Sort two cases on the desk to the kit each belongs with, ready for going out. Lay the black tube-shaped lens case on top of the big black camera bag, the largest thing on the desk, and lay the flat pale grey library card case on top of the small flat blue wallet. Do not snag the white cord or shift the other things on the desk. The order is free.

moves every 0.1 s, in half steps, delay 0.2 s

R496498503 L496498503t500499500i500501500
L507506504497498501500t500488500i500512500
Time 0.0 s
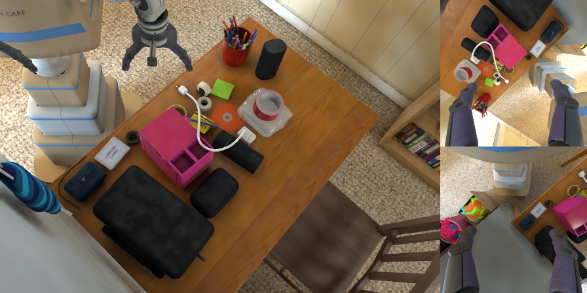C566 R392685372500600500600500505126t500426646i500574647e338616406 L482682376500600500400500495126t500575646i500426647e488616432

L526520507493492501500e525514520
L545538509487488502500t500489500i500511500e538522539
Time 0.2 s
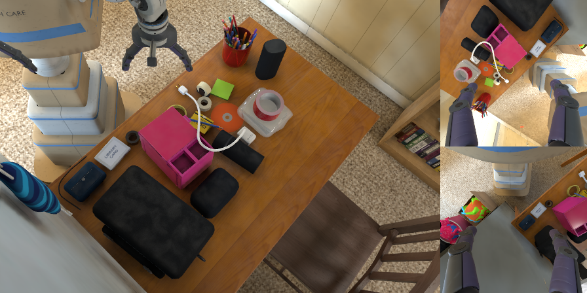C566 R392685372500600500600500505126t500426646i500574647e338616406 L482682376500600500400500495126t500574646i500426647e488616431

L561552510483484502500t500493500i500509500e551536548
L570562513480480503500t500494500i500504500e558548552
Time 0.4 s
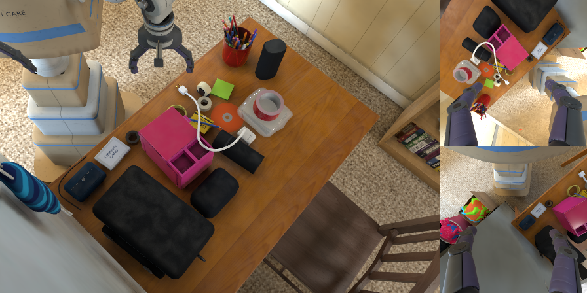C566 R392685372500600500600500505126t500426646i500574647e338616406 L484684377499600498400499493113t500565646i500436647e490618434

L575566513478478502500t500495500i500504500e560558553
L580570511478478502500t500503500i500505500e555562554
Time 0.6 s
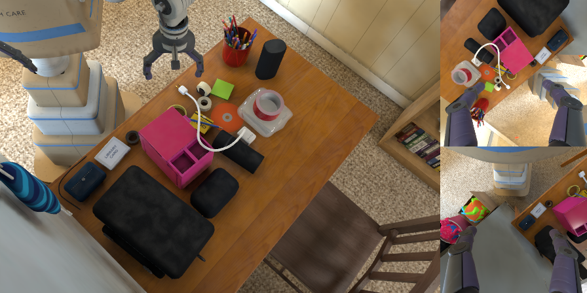C566 R392685372500600500600500505126t500426646i500574647e338616406 L491690377498600492401497487104t500560646i500440647e496621439

L580570511478478502500t500494501i500520500e545564551
L578572510479476500500t500501500i500502500e542570548
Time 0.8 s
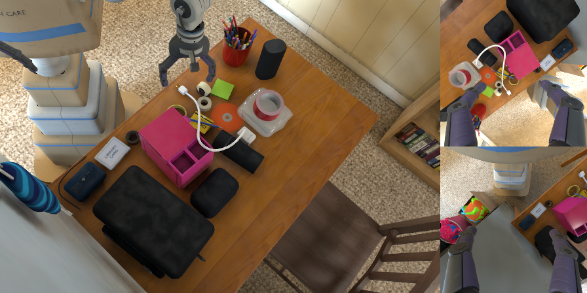C566 R392685372500600500600500505126t500426646i500574647e338616406 L502700378498598483403494478097t500556646i500443647e502627445

L579574509481476501500t500487500i500514500e540574540
L577574505483476502500t500501499i500491499e532566529
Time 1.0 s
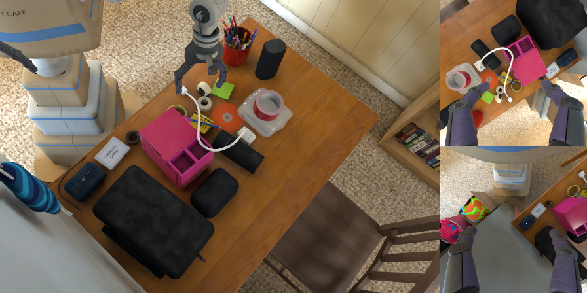C566 R392685372500600500600500505126t500426646i500574647e338616406 L510707379498597475405490470086t500555647i500453647e507634450

L577576500486476501500
L575576495487474502500
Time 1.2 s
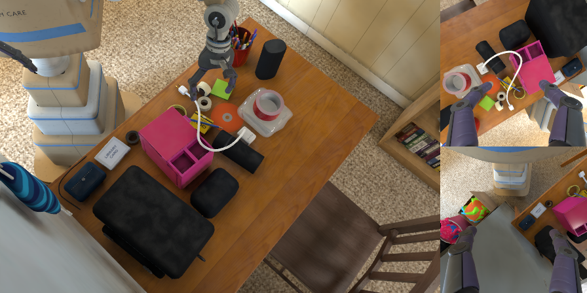C566 R392685372500600500600500505126t500426646i500574647e338616406 L519716380498595469408486463079t500551647i500455647e511642455

L574576490491474504500
L573578482495474504500i500498500
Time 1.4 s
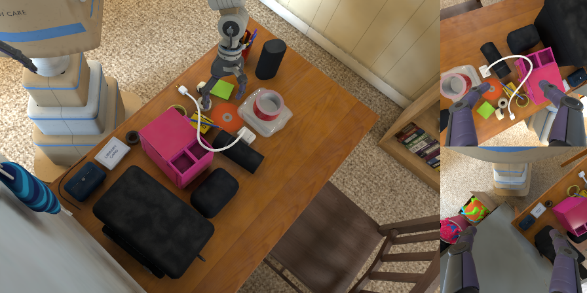C566 R392685372500600500600500505126t500426646i500574647e338616406 L527724379500593464412483456090t500554646i500448647e514648457

L570580476499474506500
L566580470502472508500
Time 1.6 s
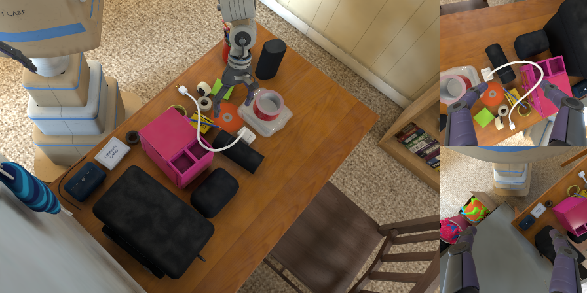C566 R392685372500600500600500505126t500426646i500574647e338616406 L535733377501592462417479449093t500555646i500446646e516653456

L563578463505472507500
L559576461507474508500
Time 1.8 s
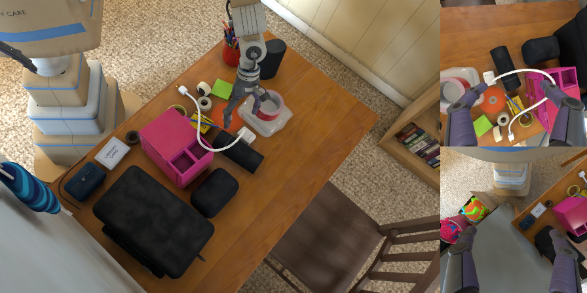C566 R392685372500600500600500505126t500426646i500574647e338616406 L542742374501593462423477441094t500555646i500445646e519659451

L549572467507476508500e504626412
L536570476508480511500e485608401
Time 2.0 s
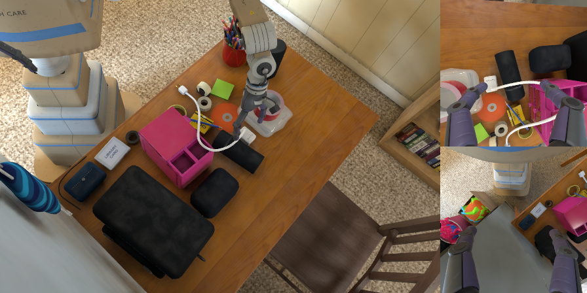C566 R392685372500600500600500505126t500426646i500574647e338616406 L549750370501593464430475433094t500555646i500445646e522667444

L515548481507488508500e481558413
L500534491506494506500
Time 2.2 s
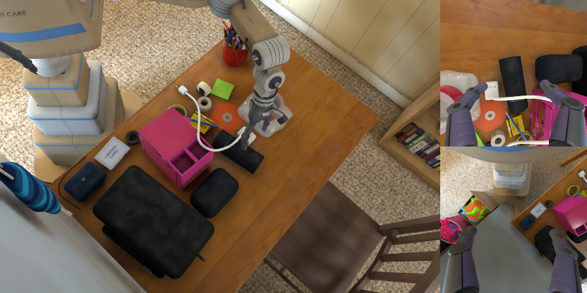C566 R392685372500600500600500505126t500426646i500574647e338616406 L554758366500594466437474427094t500555646i500445646e523681435

L499522497503496504500
R498498504 L496526498503496506500
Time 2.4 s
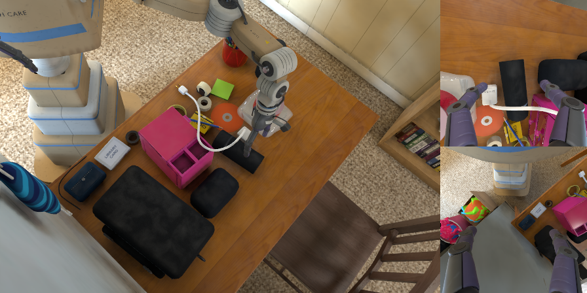C566 R392685372500600500600500505126t500426646i500574647e337616406 L556763364498595469440474424094t500555646i500445646e521687425

L491532495505494507500
L500520491
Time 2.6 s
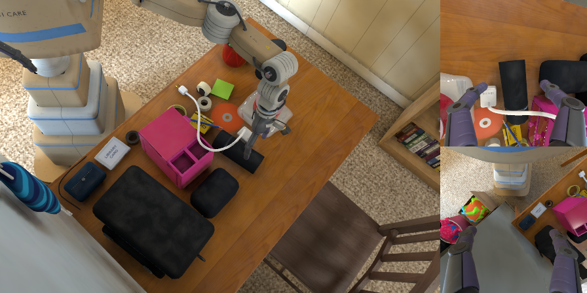C566 R392685372500600500600500505126t500426646i500574647e337616406 L556766364496595470442473424094t500555646i500445646e519689420

R496498503 L506514494502496501500
L504514497503496504500
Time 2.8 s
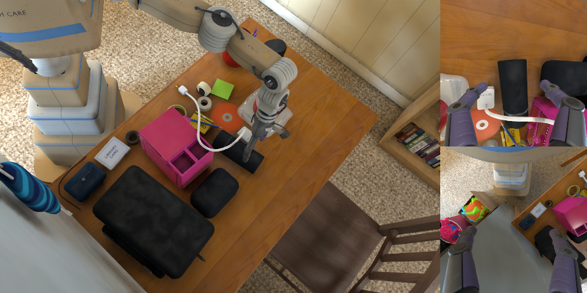C566 R392685372499600500600501505126t500426646i500574647e338616406 L555770363494596471444473422094t500555646i500445646e517689413

L496516503504498505500
L494508506
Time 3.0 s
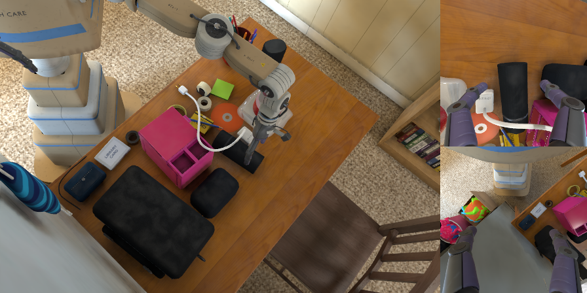C566 R392685372500600500600500505126t500426646i500574647e338616406 L557771361494595471445472421094t500555646i500445646e514689407

hold
hold
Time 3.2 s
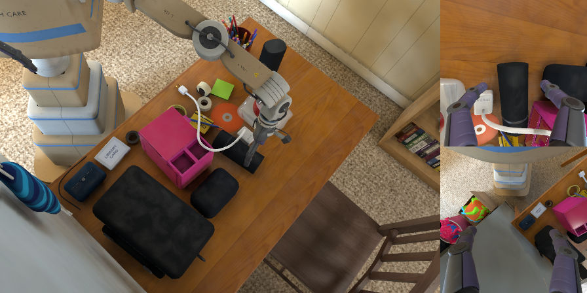C566 R392685372500600500600500505126t500426646i500574647e338616406 L556773361492596472446472421094t500555646i500445646e513690404

hold
hold
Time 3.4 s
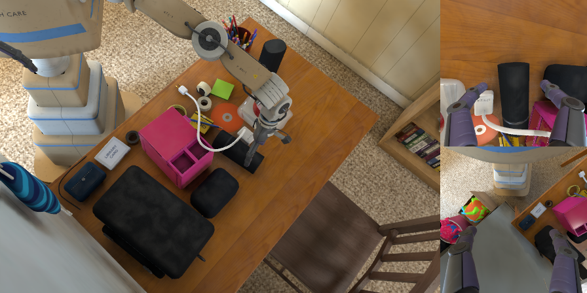C566 R392685372500600500600500505126t500426646i500574647e338616406 L557774361492596473446473420094t500555646i500445646e512690404

L489512503t500496500i500505500e502508505
L484528500t500493500i500509501e503514511
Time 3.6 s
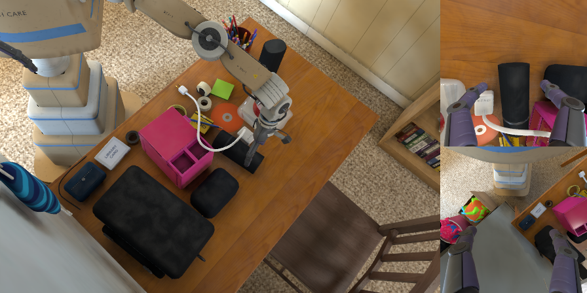C566 R392685372500600500600500505126t500426646i500574647e338616406 L557774361492596473446473420094t500555646i500445646e512690404

L482536499t500496500i500504500e505516512
L484536500500500500500t500493500i500510500e501518507
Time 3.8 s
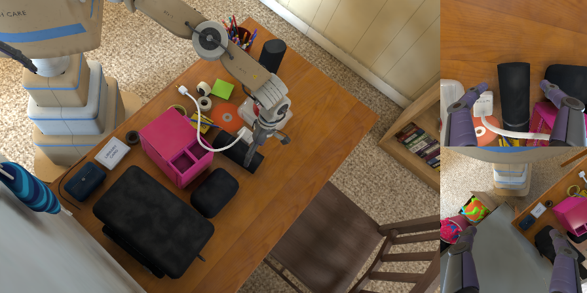C566 R392685372500600500600500505126t500426646i500574647e338616406 L556776361492596473446473421090t500554646i500447646e513690405

L485532499t500501500i500499500e495520497
L487524500500500500500
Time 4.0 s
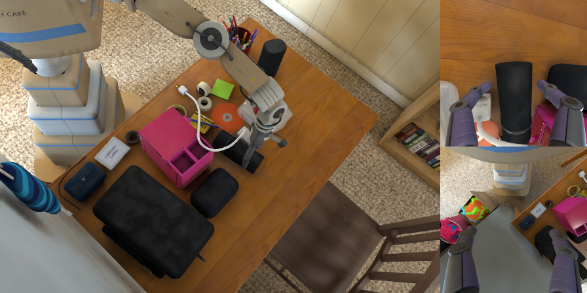C566 R392685372500600500600500505126t500426646i500574647e338616406 L555780361492596473446473420083t500550646i500451647e513692406

L490512501i500495500
hold
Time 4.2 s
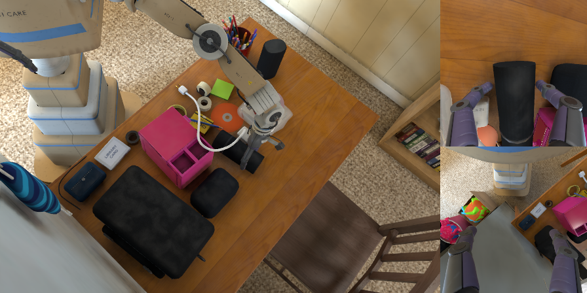C566 R392685372500600500600500505126t500426646i500574647e338616406 L553784360492596473446473420079t500549646i500453647e513694406

hold
Lt500493500i500505500
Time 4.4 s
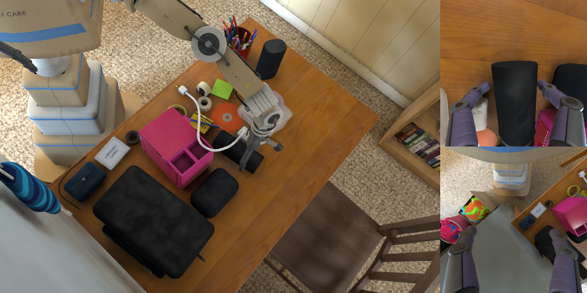C566 R392685372500600500600500505126t500426646i500574647e338616406 L553785360492596473446473420084t500551646i500450647e512695406

Lt500486500i500511500
L494496503i500511500
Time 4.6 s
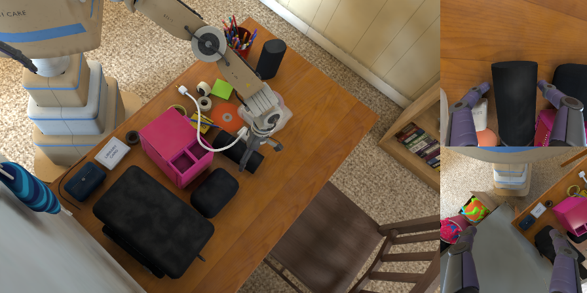C566 R392685372500600500600500505126t500426646i500574647e338616406 L553785360492596473446473420085t500551646i500450647e512695406

Lt500502500i500512500
Lt500504500i500503500
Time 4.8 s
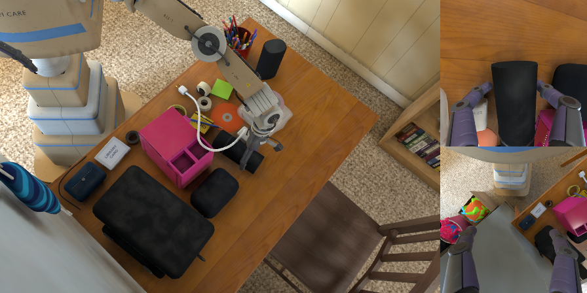C566 R392685372500600500600500505126t500426646i500574647e338616406 L553785360492596473446473420070t500543646i500456647e512695406

Lt500492499i500516497
Lt500479497i500530492
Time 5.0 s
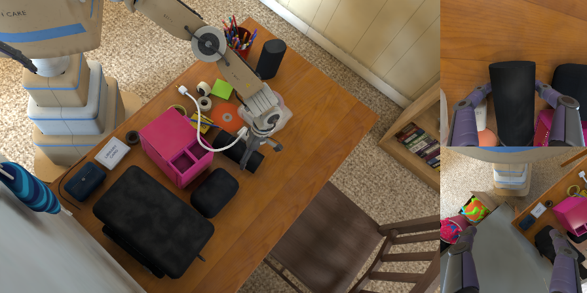C566 R392685372500600500600500505126t500426646i500574647e338616406 L553785360492596473446473420067t500544646i500460647e512695406

Lt500475495i500536489
Lt500473494i500539487
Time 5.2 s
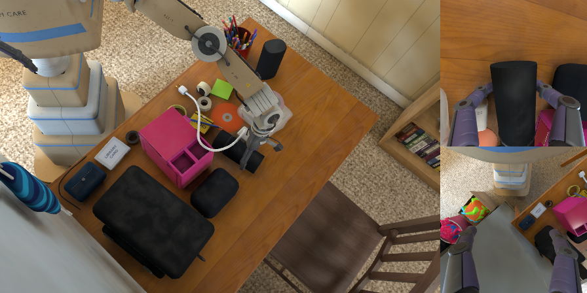C566 R392685372499600500600501505126t500426646i500574647e338616406 L553786360492596473446473420064t500543646i500462646e512695406

Lt500471493i500541486
Li500542486
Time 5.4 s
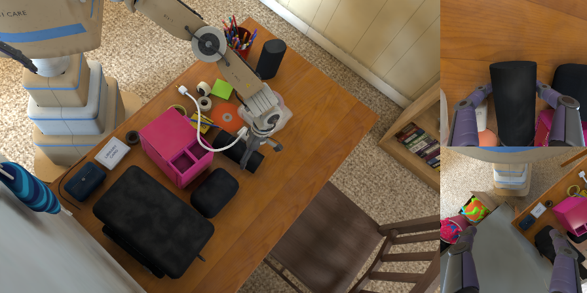C566 R392685372500600500600500505126t500426646i500574647e338616406 L553786360492596473446473420062t500541646i500462646e512695406

hold
Lt500473494i500541487
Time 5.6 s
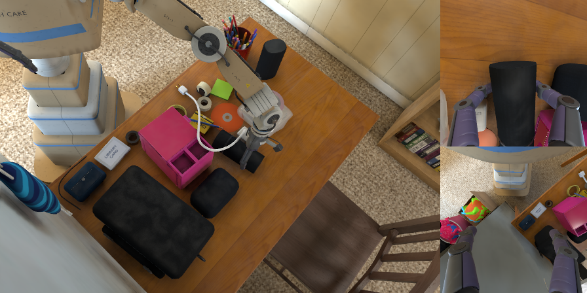C566 R392685372500600500600500505126t500426646i500574647e338616406 L553786360492596473446473420061t500540646i500462646e512695406

hold
hold
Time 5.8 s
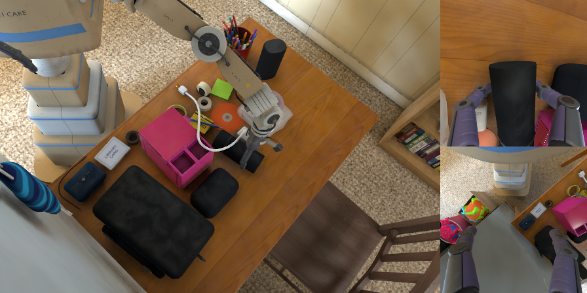C566 R392685372500600500600500505126t500426646i500574647e338616406 L553786360492596473446473420061t500540646i500462646e512695406

L507478490497502494500i500542486
L519464476493504487500
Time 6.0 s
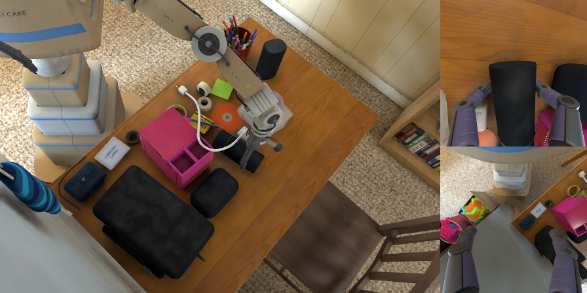C566 R392685372500600500600500505126t500426646i500574647e338616406 L553786360492596473446473420061t500540646i500462646e512695406

L527452462491504479500e508474502
L533444456488504475500e509472505
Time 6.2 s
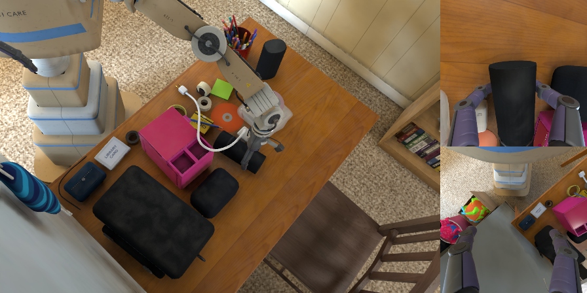C566 R392685372499600500600500505126t500426646i500574647e338616406 L555783358494596472444474421061t500540646i500462646e512695406

L535438455488502475500e504472500
L531440460489500478500e502476496
